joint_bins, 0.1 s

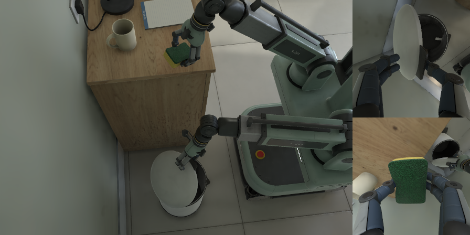R joints -3 128 148 0 -106 -118, 587 -146 888, 38 2 -93, -47 86 -18, 49, tips 0 -35 146, 12 31 147, -12 31 147. L joints -11 91 53 -17 -75 43, 592 133 545, 32 22 -92, -81 -45 -39, 48, tips 0 32 145, 12 -32 146, -12 -32 146. Torso joints 252. Camera 656 497 1735, -3 -43 -90, -99 11 -2

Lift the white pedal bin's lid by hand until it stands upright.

121 126 130 129 131 135 69 128 129 128 128 128 128 128 128 128 136 133 145 139 120 117 76 128 130 129 128 127 128 128 127 128 128
